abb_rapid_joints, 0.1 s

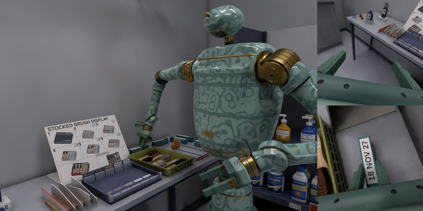R joints -15 88 -62 79 -120 -28 36, 192 -611 851, 50 9 -86, 19 -98 0, 25. L joints -28 36 1 126 67 -32 153, 369 239 1004, 76 -50 -41, -58 -81 -8, 110. Torso joints 462. Base. Camera 817 759 1338, -49 -86 -14, -87 50 -3
T_ROB_R: MoveAbsJ [-15.2,88.4,-61.8,78.9,-120.4,-28.4,35.5], vmax, fine, tool0;
T_ROB_R: g_MoveTo 25.4;
T_ROB_L: MoveAbsJ [-27.9,36.5,0.8,126.0,67.0,-31.8,152.9], vmax, fine, tool0;
T_ROB_L: g_MoveTo 110.0;
Set_torso [461.8];
Set_base [0.0,0.0,0.0];

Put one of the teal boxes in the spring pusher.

T_ROB_R: MoveAbsJ [-16.1,91.8,-62.5,82.3,-115.9,-29.5,33.2], vmax, fine, tool0;
T_ROB_R: g_MoveTo 0.0;
T_ROB_L: MoveAbsJ [-28.0,36.6,0.8,126.0,67.2,-31.7,152.8], vmax, fine, tool0;
Set_base [0.1,0.2,0.0];
